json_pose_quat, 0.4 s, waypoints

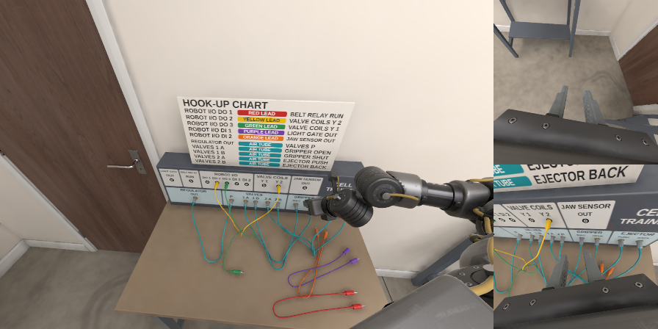R 465 -405 1075, 68 -10 -73, -15 -99 0, 30. L 118 644 982, 47 50 -73, 73 -68 0, 30. Base. Head -21 40. Camera 129 -31 1627, 71 -28 -64, -36 -93 0
{"right": {"position": [0.465, -0.405, 1.075], "rotation": [0.027, 0.927, -0.070, 0.366], "gripper": 0.030}, "left": {"position": [0.118, 0.644, 0.982], "rotation": [0.146, -0.854, -0.370, -0.336], "gripper": 0.030}, "base": [0.000, 0.000, 0.000], "head": [-0.371, 0.698]}

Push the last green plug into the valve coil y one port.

{"right": {"position": [0.465, -0.406, 1.075]}, "left": {"position": [0.119, 0.643, 0.982]}, "base": [0.000, 0.000, -0.073]}
